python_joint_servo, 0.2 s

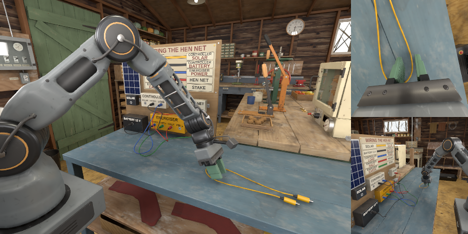R joints 37 42 99 -46 35 101, 421 -374 32, -8 -45 -89, -98 18 0, 27. Torso joints 485. Base. Camera -89 -457 375, 87 41 -28, 43 -90 -1
arm.servo_j([0.654, 0.728, 1.736, -0.804, 0.604, 1.758])
arm.gripper.move(0.027)
torso.move(0.485)
base.move(0.000, 0.000, 0.000)

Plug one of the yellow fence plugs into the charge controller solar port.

arm.servo_j([0.719, 0.721, 1.639, -0.669, 0.649, 1.549])
